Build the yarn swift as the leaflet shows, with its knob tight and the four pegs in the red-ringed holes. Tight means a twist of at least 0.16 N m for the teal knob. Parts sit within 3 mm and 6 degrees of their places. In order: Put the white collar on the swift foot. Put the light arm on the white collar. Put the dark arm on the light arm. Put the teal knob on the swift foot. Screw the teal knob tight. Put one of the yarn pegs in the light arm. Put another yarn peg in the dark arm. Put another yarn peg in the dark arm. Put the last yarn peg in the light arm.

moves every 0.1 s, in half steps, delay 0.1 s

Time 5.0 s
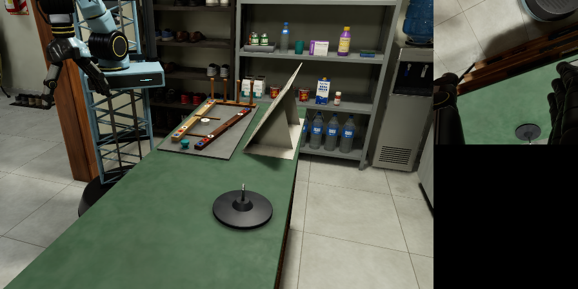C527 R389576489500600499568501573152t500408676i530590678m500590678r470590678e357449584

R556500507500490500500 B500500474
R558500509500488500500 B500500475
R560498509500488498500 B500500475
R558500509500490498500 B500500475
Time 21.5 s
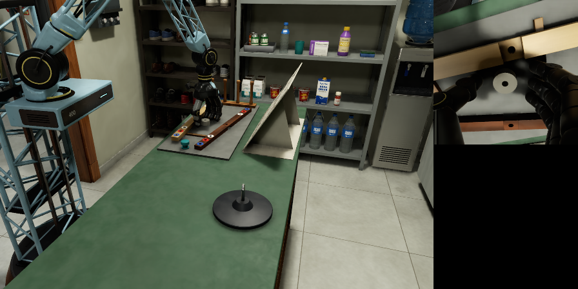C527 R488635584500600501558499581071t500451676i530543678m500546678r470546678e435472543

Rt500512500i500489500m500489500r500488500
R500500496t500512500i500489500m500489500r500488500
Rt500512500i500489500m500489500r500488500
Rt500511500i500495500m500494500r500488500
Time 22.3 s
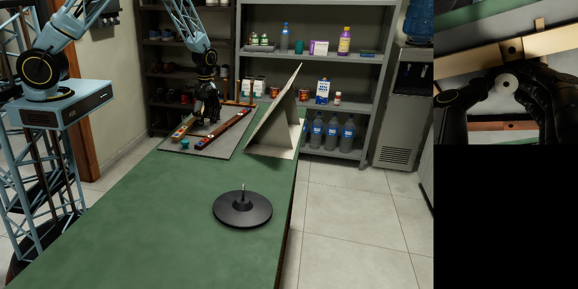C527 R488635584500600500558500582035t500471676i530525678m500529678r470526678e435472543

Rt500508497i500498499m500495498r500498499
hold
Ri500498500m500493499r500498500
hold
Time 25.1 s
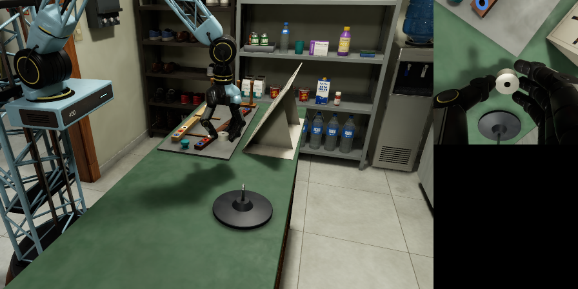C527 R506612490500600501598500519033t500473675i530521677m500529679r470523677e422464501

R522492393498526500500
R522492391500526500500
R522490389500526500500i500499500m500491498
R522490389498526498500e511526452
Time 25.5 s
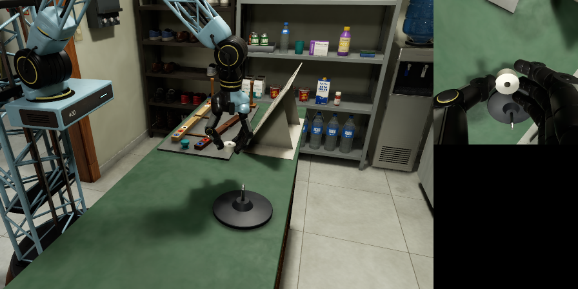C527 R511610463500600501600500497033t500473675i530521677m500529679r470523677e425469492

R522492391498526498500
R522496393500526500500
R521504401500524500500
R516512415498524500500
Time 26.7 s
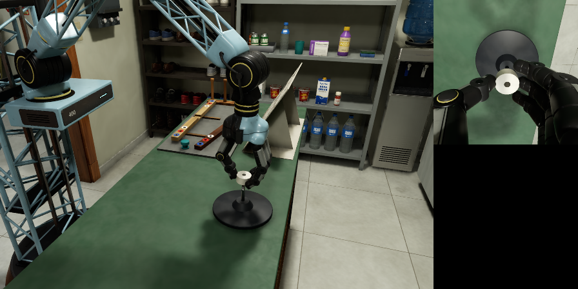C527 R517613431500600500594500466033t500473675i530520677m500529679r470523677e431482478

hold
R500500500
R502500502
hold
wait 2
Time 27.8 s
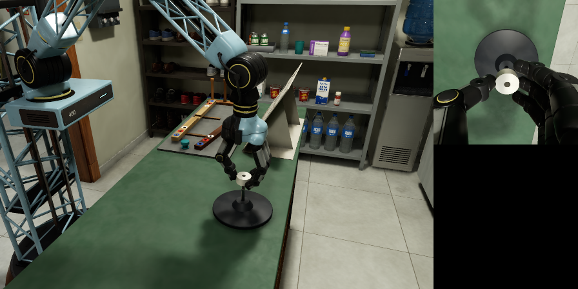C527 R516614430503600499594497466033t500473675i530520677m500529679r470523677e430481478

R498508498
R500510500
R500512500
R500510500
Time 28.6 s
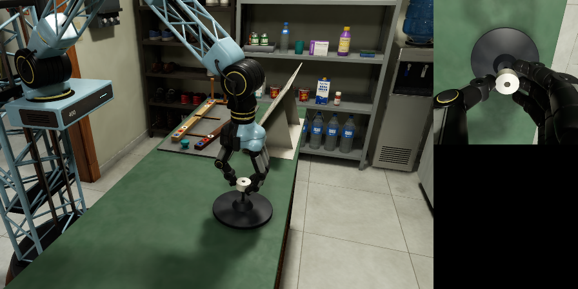C527 R516618430504600499594496466033t500473675i530520677m500529679r470523677e431482477

R500510500
R500510500
R500510500
R500510500
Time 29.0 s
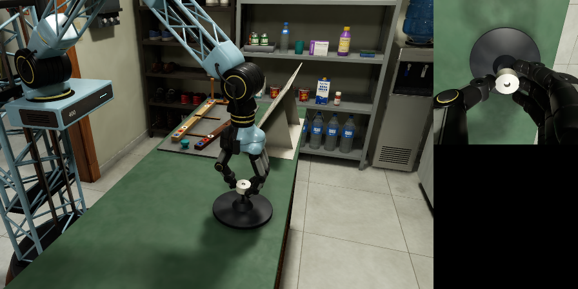C527 R516620430504600499594496467033t500473675i530520677m500529679r470523677e432483477

R498512500
R498512500
R500510500
R500510500
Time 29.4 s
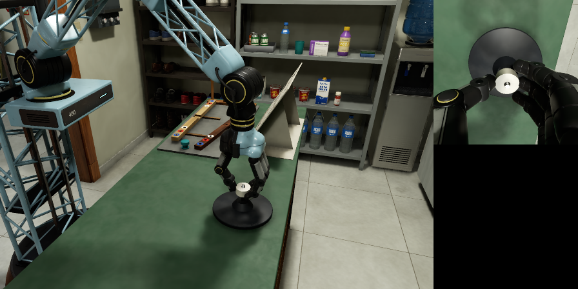C527 R516623430504600499594496467033t500473675i530520677m500529679r470523677e433485476

R500510500
R500510498
R500510498
R500510500
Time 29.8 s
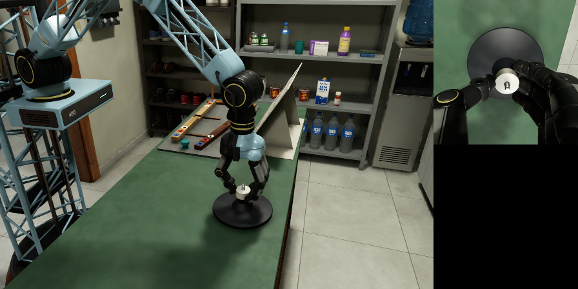C527 R516625430504600499594496467032t500473675i530520677m500529678r470523677e433486476

R500510500
R500510500
R500510500t500505499m500491497
R500510500
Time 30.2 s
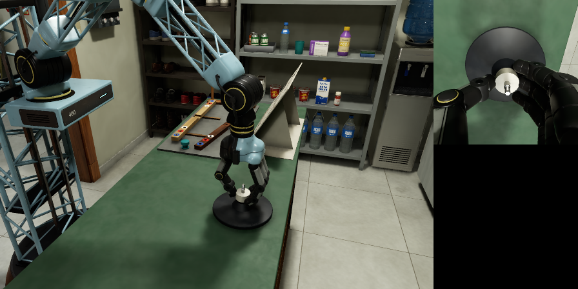C527 R516627430504600499594496467032t500473675i530520677m500529678r470523677e434487475

hold
R500502502m500492498
hold
hold
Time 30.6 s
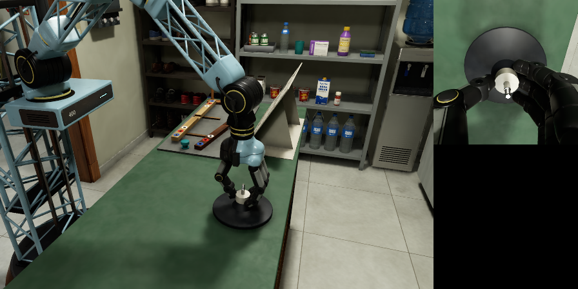C527 R516628430504600499594496466033t500472676i530520677m500528678r470523677e434487475

R500502500t500504499m500494498
R500504500t500501500m500498500
Rt500499500m500501500
Ri500501500r500501500
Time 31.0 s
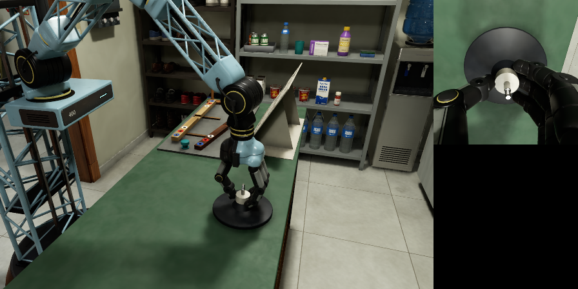C527 R516629430504600499594496467036t500471676i530521677m500530678r470524677e435488475

Rt500499500i500502500m500501500r500502500
Rt500499500
Rt500497500i500504500m500503500r500504500
R498498500t500498500i500502500m500502500r500502500
R498490500t500495500i500506500m500504500r500505500
R500476502t500493500i500511501m500507500r500508501
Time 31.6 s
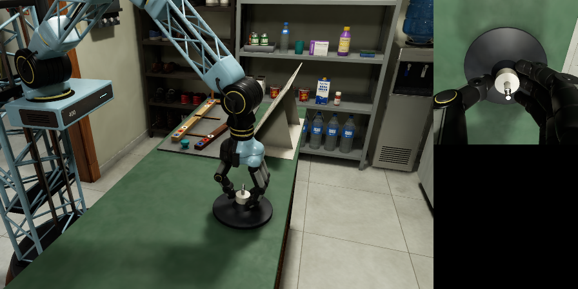C527 R516627430504600499594496467043t500467676i530526677m500534679r470529677e434487475

R497458510t500490500i500514501m500509500r500511501
R493446526t500489500i500514501m500511500r500512501
R483444549t500491500i500510500m500507500r500509500
R476452573m500503500r500506500
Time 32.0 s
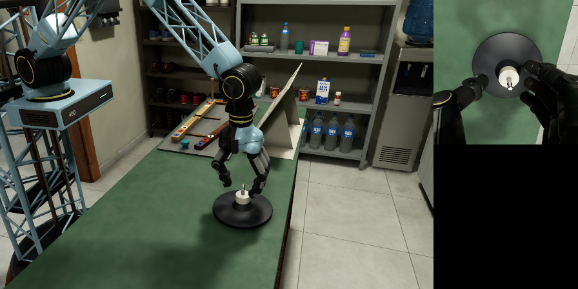C527 R515618436504600499594495466063t500457676i530541678m500544679r470541678e430479480

R473468593
R471484603
R468496606
R466502606502500504500
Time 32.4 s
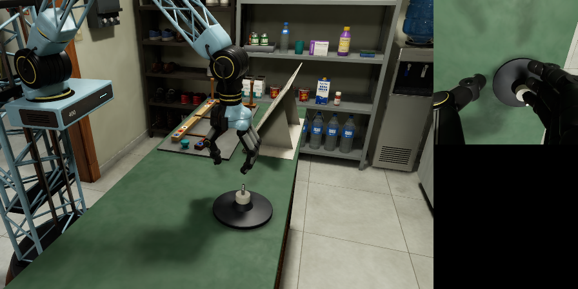C527 R508614460504600499594495466066t500455676i530543678m500544679r470543678e425469492

R466504606
R468504608
R468502608
R468502606
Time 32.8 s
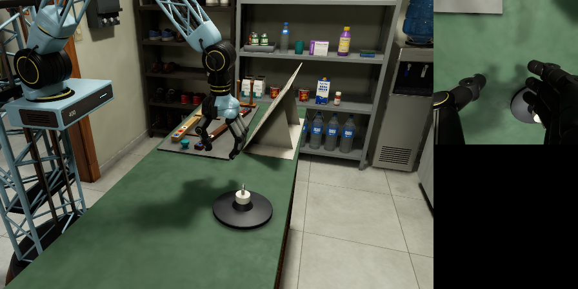C527 R501614483503600499594496466066t500455676i530543678m500544679r470543678e421463504

R466504606500500502500
R466504606
R468504608
R468504606502500502500
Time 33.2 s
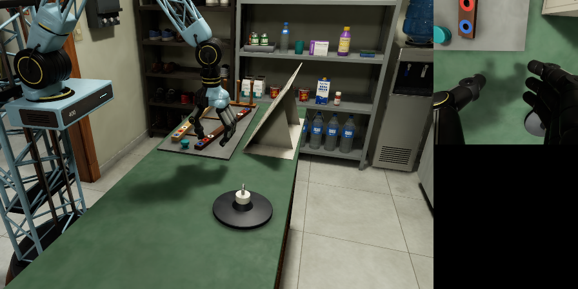C527 R495615503503600499594497466066t500455676i530543678m500544679r470543678e418459515

R466504606
R468502606
R468502606500498502500
R468504606
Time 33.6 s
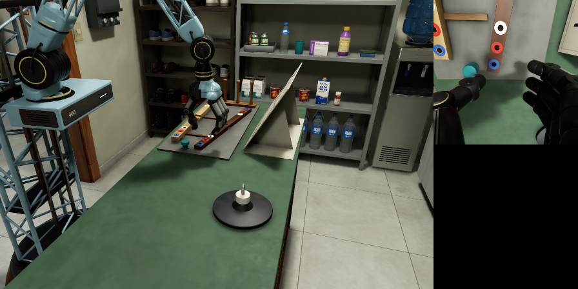C527 R488616529502600499594498467066t500455676i530543678m500544679r470543678e416456526

R468504606
R466504606502500502500
R468504606
R468506606
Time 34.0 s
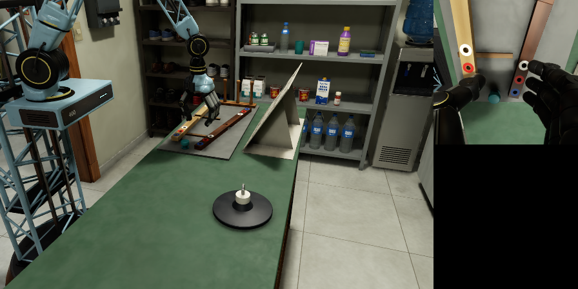C527 R482617550501600499594499466066t500455676i530543678m500544679r470543678e413455537

R468506606
R469510602
R471516593500500502500
R478522577
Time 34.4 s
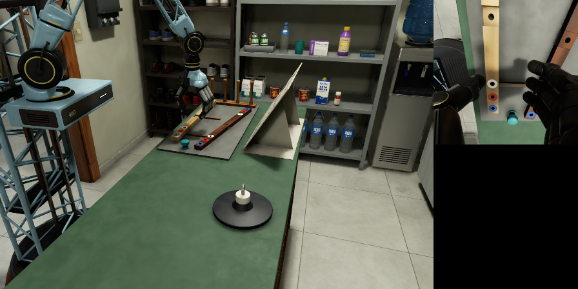C527 R475619572501600499594499467066t500455676i530543678m500544679r470543678e412456549

R485524551
R491522528502500500500
R495516512
R500508504
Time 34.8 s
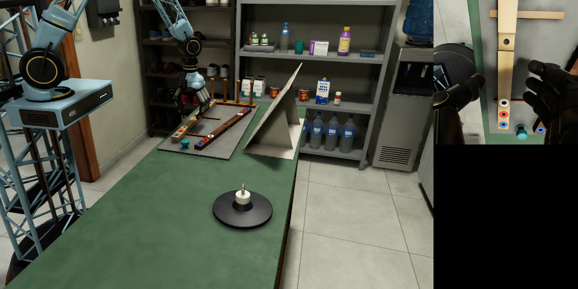C527 R473624579500600500594500466066t500455676i530543678m500544679r470543678e415458554

hold
hold
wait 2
R498500498
hold
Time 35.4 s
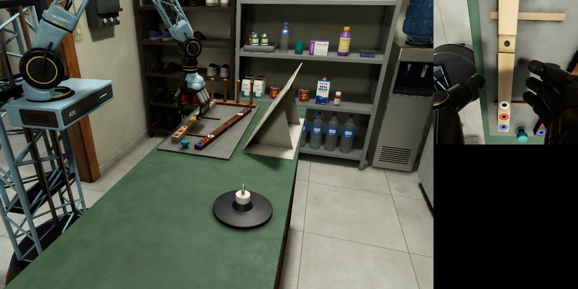C527 R473624579500600500594500466066t500455676i530543678m500544679r470543678e415458553

hold
hold
R500506500t500503500i500497500m500497500r500497500
R500516498t500506500i500494500m500494500r500494500
R502532498t500509500i500491500m500491500r500491500
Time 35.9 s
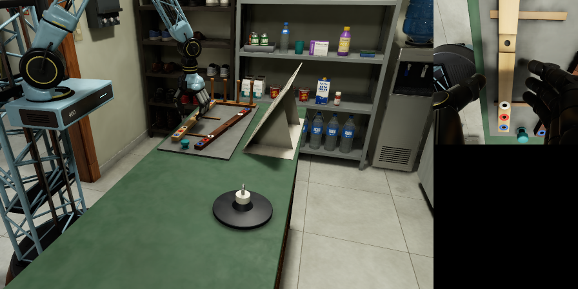C527 R473627579500600500594500466059t500458676i530539678m500540679r470540678e416459554

R502540498t500511500i500489500m500489500r500489500
R500536498t500512500i500489500m500488500r500489500
R500524498t500512500i500489500m500488500r500489500
Rt500512500i500489500m500489500r500489500
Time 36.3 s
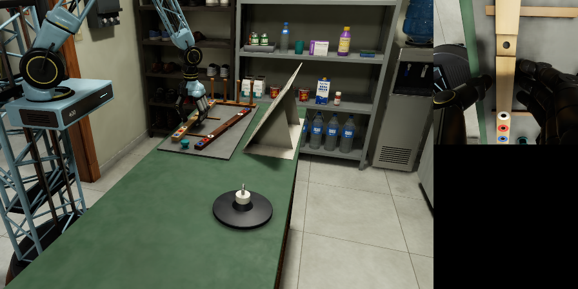C527 R473633579500600500594500467035t500470676i530528678m500528679r470528678e421463556

R500502500t500506499i500497499m500496499r500497499
Rt500511496i500495498m500495498r500495498
Rt500512495i500495498m500494498r500494498
Rt500512495i500494498m500493498r500493498
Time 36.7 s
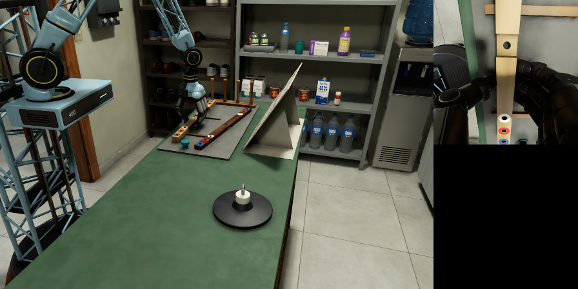C527 R473634579500600500594500467026t500475675i530523678m500524678r470524678e421463556

Rt500513495i500493498m500492497r500491497
Rt500514495i500492498
Rt500516494i500490497m500490497r500489497
R500498500
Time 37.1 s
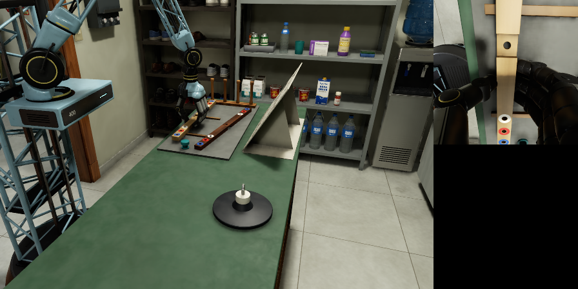C527 R473634579500600500594500467025t500475675i530523678m500523678r470524678e421463556

R500490500
R500480498
R500460492
R503444482
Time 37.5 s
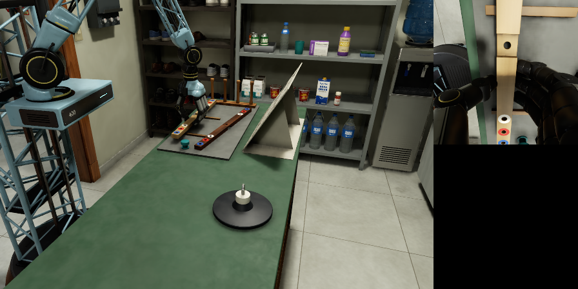C527 R474628578500600500594500467025t500475675i530523678m500523678r470524678e418461554

R510434458
R515438435
R520452415
R525468403
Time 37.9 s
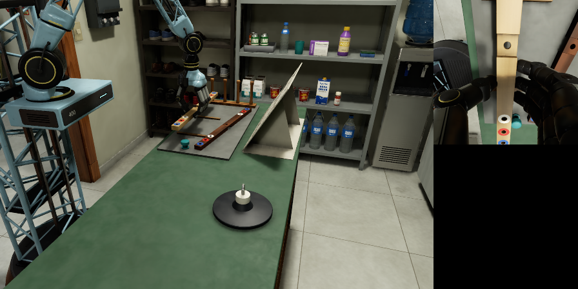C527 R477616563500600500594500467025t500475675i530523678m500523678r470524678e411454545

R528482395502500500500
R528488393
R526492391
R526494389
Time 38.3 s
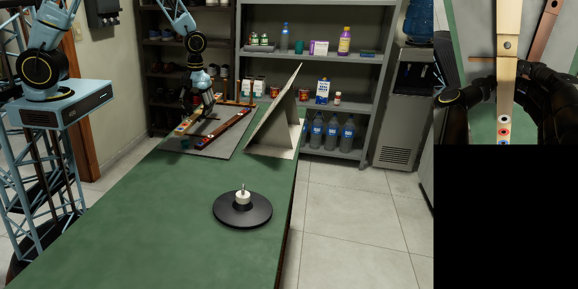C527 R482614543500600501594500467025t500475675i530523678m500523678r470524678e411453533

R528494389
R528494389500500498500
R528494391
R526494391
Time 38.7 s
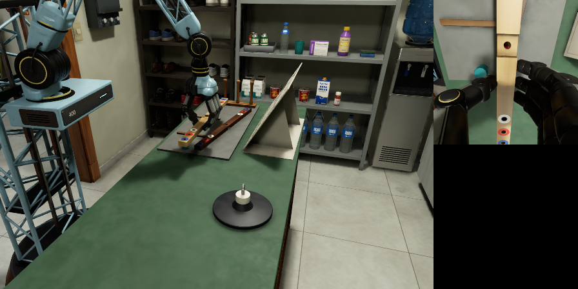C527 R488613516501600501594499467025t500475675i530523678m500523678r470524678e413455522

R526492391
R528492391
R528492391500500498500e509516442
R528494389
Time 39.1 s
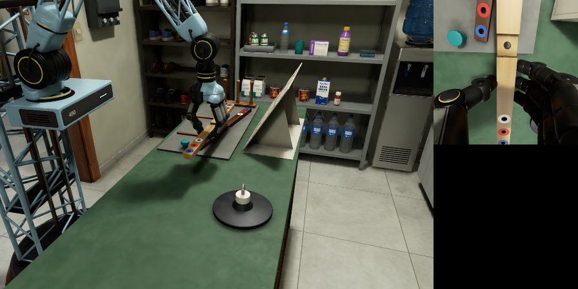C527 R493611495501600500594499467025t500475675i530523678m500523678r470524678e415457511

R526494389
R528494391
R528494393
R528494391500500498500
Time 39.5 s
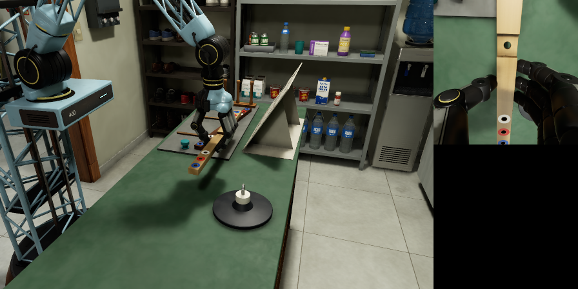C527 R499610471501600500594499467025t500475675i530523678m500523678r470524678e419462500

R526494391
R526492389
R528494391500500498500
R528494391
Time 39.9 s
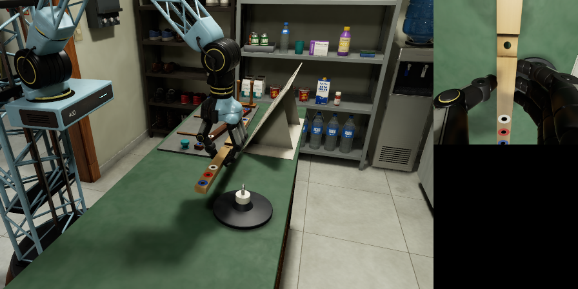C527 R505609445502600501594499467025t500475675i530523678m500523678r470524678e422469488

R528496391500500498500
R526498391
R525504401500500498500
R522510415
